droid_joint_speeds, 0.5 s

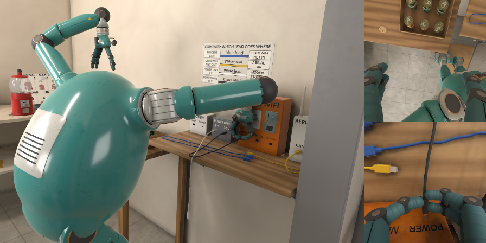R joints 115 76 -85 90 101 -80 -47, 579 -283 865, 5 5 -100, 7 100 5, 3, tips 0 -11 129, 12 8 130, -12 10 131. L joints 62 131 11 109 -35 115 -49, 276 333 1167, 0 0 -100, 0 -100 0, 126, tips 0 75 145, 12 -74 147, -12 -74 147. Torso joints 368. Base. Camera -534 -771 1209, 78 59 -22, 61 -79 4

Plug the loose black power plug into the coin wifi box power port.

[-0.01, -0.02, 0.01, -0.04, -0.05, 0.04, -0.02, 1.00, 0.000, 0.000, 0.000, 0.000, 0.000, 0.000, 0.000, 0.000, 0.000, -0.01, 0.00, 0.00, 0.00, 0.00, -0.01, -0.01, 0.00, 0.000, 0.000, 0.000, 0.000, 0.000, 0.000, 0.000, 0.000, 0.000, 0.000, 0.000, 0.000, 0.000]
